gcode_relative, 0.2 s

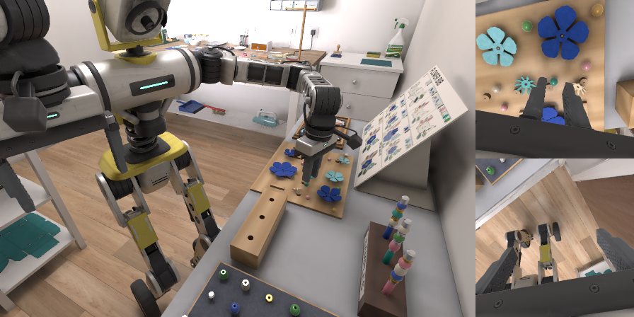R 352 -247 238, 0 0 -100, 0 -100 0, 110. L 453 236 50, 0 0 -100, -6 -100 0, 24. Base. Camera 705 -268 457, -61 57 -56, 68 73 0

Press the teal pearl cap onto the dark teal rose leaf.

T2 G91 G1 X0.2 Y-0.1 Z-9.0
